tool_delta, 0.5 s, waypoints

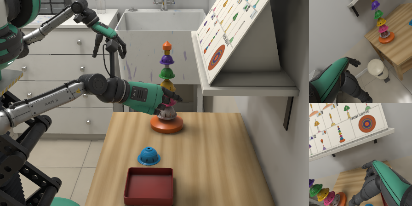R 8 420 871, 29 55 79, 94 0 -34, 72, tips 15 -12 123, 15 105 124, 6 44 74, -10 40 66, -21 39 60. L -192 470 1370, 0 100 0, -100 0 8, 96, tips 15 12 123, 23 -106 124, 6 -106 125, -10 -40 66, -21 -39 60. Base. Camera 653, -1 45 89, 100 1 0

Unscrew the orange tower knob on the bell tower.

R500500500500500500499t500500500i500500500m500500501r500500500l500500501 L500500500t500500500i499500500m500500500r500500500l500500501 B494590522
